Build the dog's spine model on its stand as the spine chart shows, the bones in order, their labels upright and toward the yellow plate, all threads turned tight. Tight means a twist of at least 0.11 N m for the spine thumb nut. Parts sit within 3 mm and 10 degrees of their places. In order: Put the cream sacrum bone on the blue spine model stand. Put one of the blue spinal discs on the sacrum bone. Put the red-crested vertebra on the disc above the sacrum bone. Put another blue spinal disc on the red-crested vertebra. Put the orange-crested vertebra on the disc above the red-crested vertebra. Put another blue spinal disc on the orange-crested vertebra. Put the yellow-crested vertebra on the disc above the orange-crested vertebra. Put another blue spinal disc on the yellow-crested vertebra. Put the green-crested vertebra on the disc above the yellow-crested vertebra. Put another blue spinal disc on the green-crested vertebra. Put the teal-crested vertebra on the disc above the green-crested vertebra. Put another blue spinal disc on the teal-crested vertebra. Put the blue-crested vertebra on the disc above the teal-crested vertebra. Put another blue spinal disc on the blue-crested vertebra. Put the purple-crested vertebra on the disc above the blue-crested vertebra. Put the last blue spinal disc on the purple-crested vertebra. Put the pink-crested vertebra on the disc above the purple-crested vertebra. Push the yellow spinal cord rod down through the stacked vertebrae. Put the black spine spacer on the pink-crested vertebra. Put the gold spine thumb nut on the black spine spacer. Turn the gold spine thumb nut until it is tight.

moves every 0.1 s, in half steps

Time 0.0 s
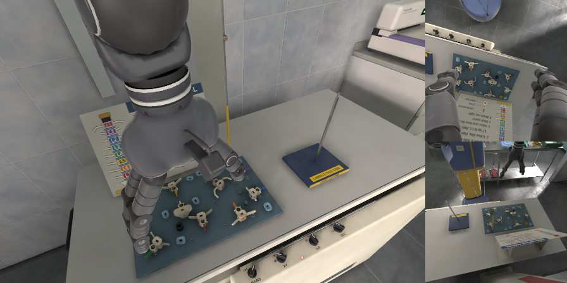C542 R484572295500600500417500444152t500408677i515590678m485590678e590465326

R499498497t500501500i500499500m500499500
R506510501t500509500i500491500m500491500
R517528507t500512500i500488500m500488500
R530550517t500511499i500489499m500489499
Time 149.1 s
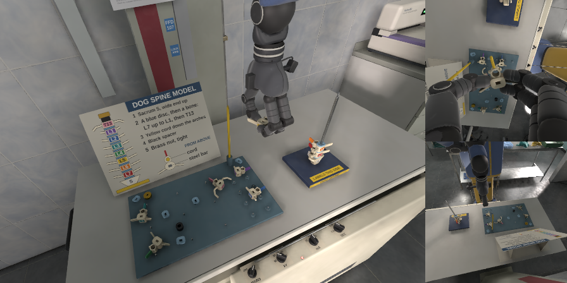C542 R522588360499600500544500410018t500479658i515522660m485518659e625457358

R585452525501446498500e604518499
R587452529499446497500e601518493
R588456532499446497500e598524494
R589456534501446498500e598530494
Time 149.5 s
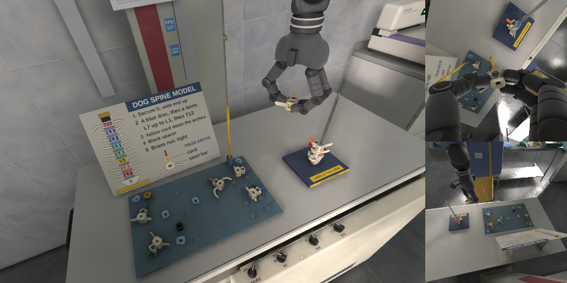C542 R543578367498600500579501439018t500479658i515522660m485518659e648460356

R590462535501446498500
R592466536499444497500
R590470535500444496500e577508470
R590480535502444497500e572510470
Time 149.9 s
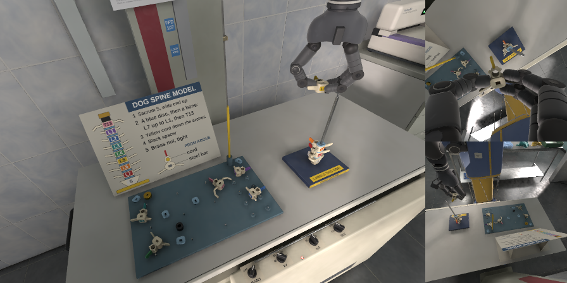C542 R563571375499600499597501475018t500479658i515522660m485518659e667464351

R585490532501446498500e569516475
R570504526501456498500e555522485
R550514517501468498500e538522494
R527518506501480498500
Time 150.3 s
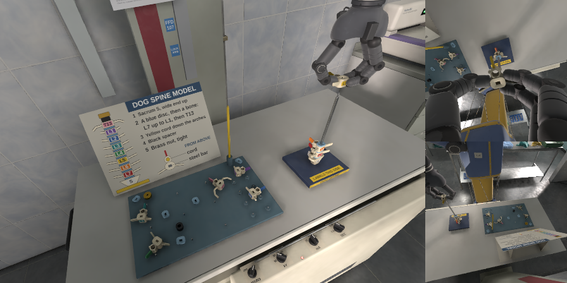C542 R577573380499600499600501505018t500479658i515522660m485518659e680468347

R512514500501488498500
R504506498m500499500
R499500497501500498500t500502499
hold
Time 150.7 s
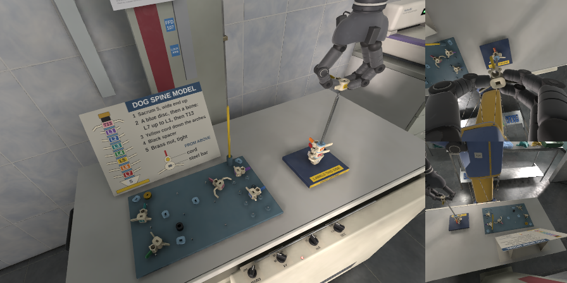C542 R577575380500600499600500508018t500479658i515522660m485518660e681469347

hold
Rt500503499
hold
R499498497
R499504497
R499510497
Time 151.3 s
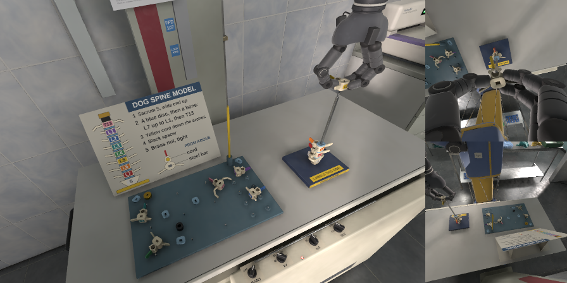C542 R578576380500600500600500508018t500479658i515521660m485518660e680469347

R499514497
R499516497
R499514497
R499512497
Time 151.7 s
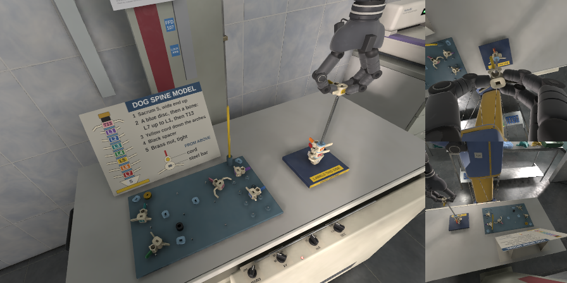C542 R578579381500600499600500508018t500479658i515521660m485518660e680471349

hold
hold
hold
hold
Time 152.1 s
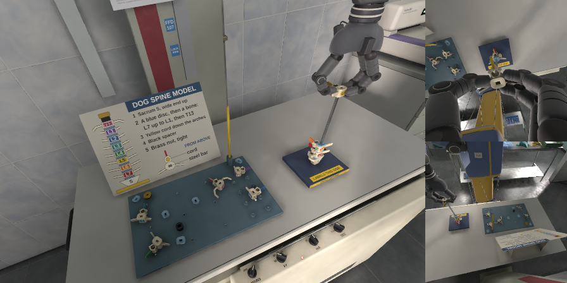C542 R578580380500600499600500508018t500479658i515521660m485518660e680471349

R499510497
R499524497497500498500t500502499i500496498m500499500e499510511
R499532497488500498500m500500501e489516519
R499534497478500499500e485522526
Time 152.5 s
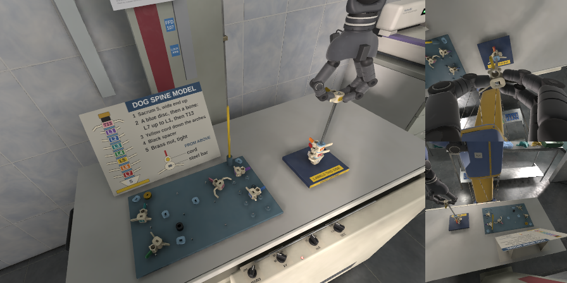C542 R577586380501600493600500508019t500478658i515521660m485518660e679473351

R499538497470500499500
R499540497469500498500i500497499
R500542496467500497500m500500499
R500542496467500497500t500502499
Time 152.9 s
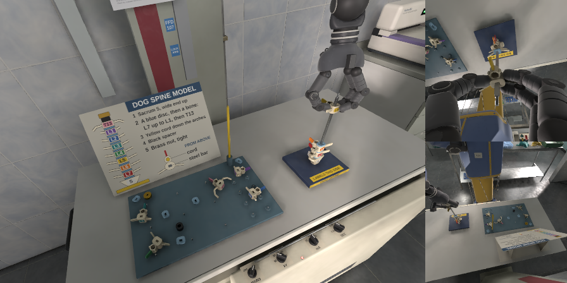C542 R578595380502595470600500508019t500478658i515521660m485518660e673478359

R500550496474500497500
R500562496482500499500t500503499e470536536
R500574496491500500500e481540533
R500580496497500501500
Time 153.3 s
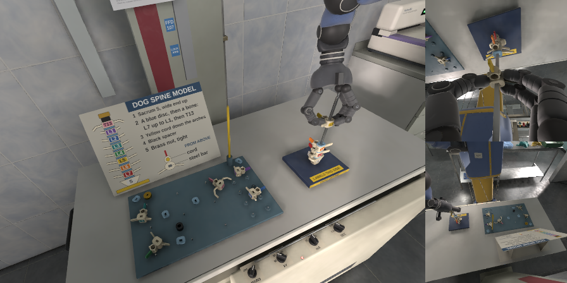C542 R577609379504591459600500508020t500478658i515521660m485519660e667485366

R500580496e505570535
R500574496e509576533
R502558497e510570527
R500540496e514560520
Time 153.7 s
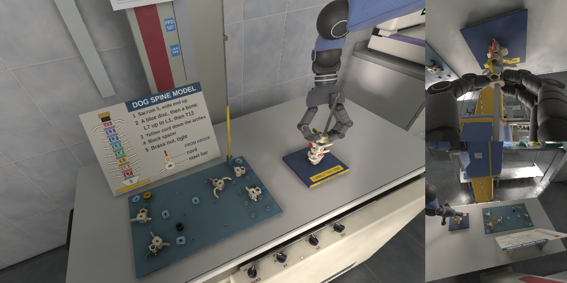C542 R578623379504591459600500509020t500477659i515521660m485519660e667498373

R499524497e511542513
R499514497
R500506496
hold
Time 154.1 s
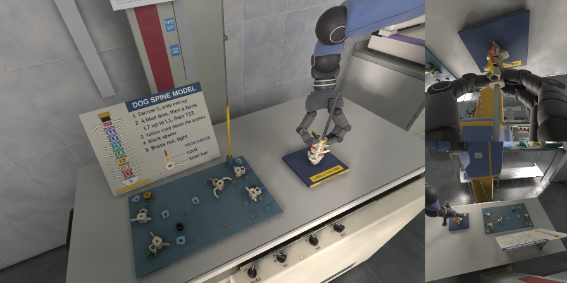C542 R578626379503591459600500508020t500478658i515522660m485519660e668503374

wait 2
Rt500502500i500498500
Rt500501500i500499500
Rt500499500i500501500m500501500
Rt500497500i500503500m500503500
Rt500496500i500505500m500505500
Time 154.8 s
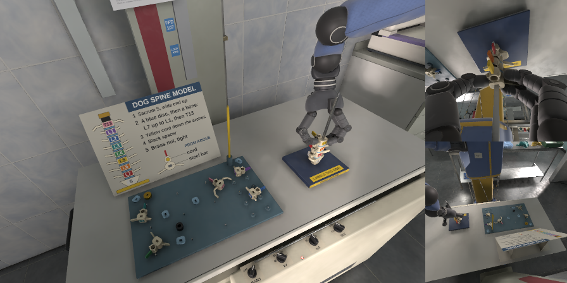C542 R578627379503591459600500508024t500475658i515523660m485520660e669503374

Rt500493500i500507500m500508500
R499496497t500493500i500507500m500507500
Rt500496500
Rt500500501i500501500
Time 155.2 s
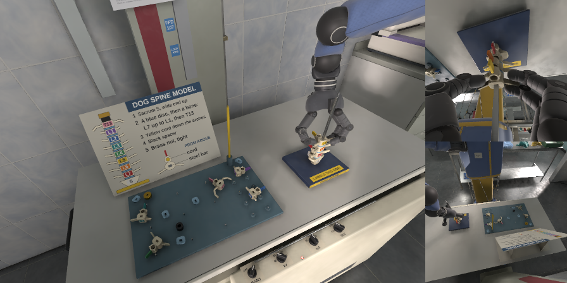C542 R578627379503591459600500508037t500469658i515530660m485528660e669503374

Rt500501500i500499500
Rt500501500
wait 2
R499496497
R499490497
R499482497
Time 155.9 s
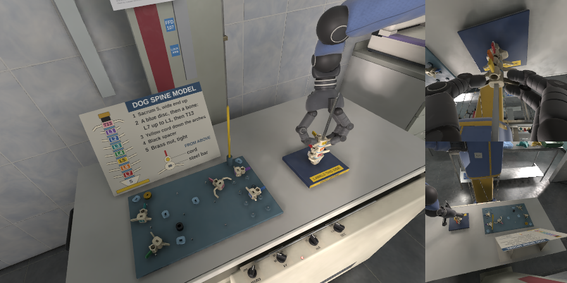C542 R578626379503591459600500508036t500470658i515529660m485528660e669503374

R498470503504500500500
R497462514512500500500
R495458529522500501500
R493464544533500503500
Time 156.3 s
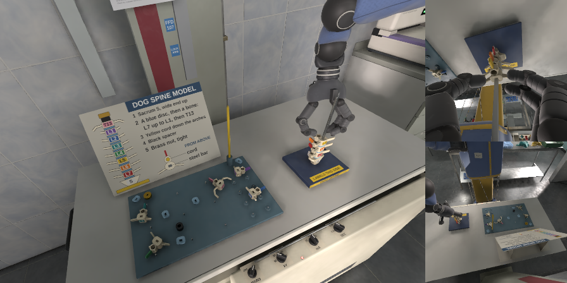C542 R577619385502595470600500508036t500470659i515529660m485528660e671499372

R491472548531498502500
R486482540518494501500e490482497
R478486527508488502500
R464484514504482505500
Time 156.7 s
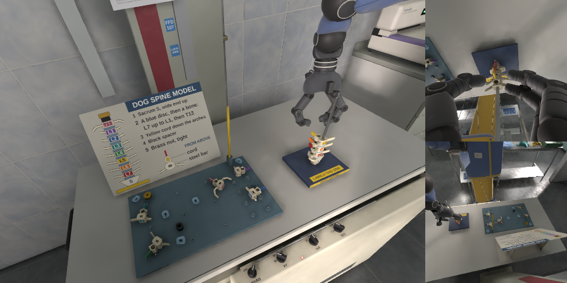C542 R574615393502598482599501514036t500470659i515529660m485528660e670495370

R447482495503472506500
R431484477505462507500
R420488459508454507500e440476512
R413492446509452508500e434474511
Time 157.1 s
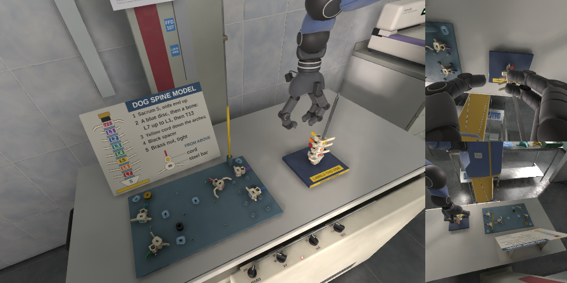C542 R561613389502599485592504539036t500470659i515529660m485528660e659490373

R415498440507456508500e436482512
R418506435505460507500e437490514
R421510437504462505500e431494516
R420514434504464505500e425496515
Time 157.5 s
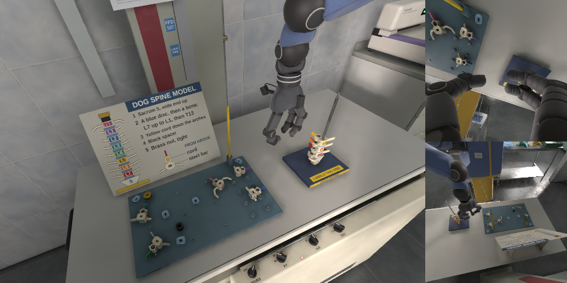C542 R541615375502600491573505568036t500470659i515529660m485528660e642486375

R418516435504468505500e420498514
R421522437504470505500e417502512
R418524442504472505500e412504512
R417526444502474504500e409510510
